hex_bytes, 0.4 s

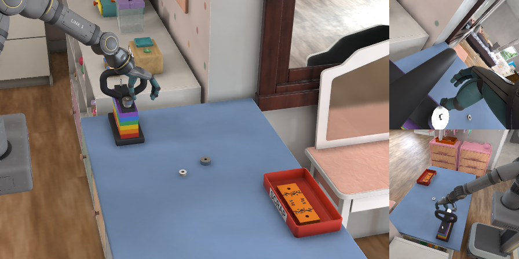R -142 932 1722, 0 100 0, 97 0 25, 42, tips 16 15 105, 20 69 105, 6 69 105. Base. Camera 1081, 1 52 85, 100 -2 0

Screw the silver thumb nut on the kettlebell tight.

7C76A17FF80080080070E7E97D07FB800800800800800800800800800
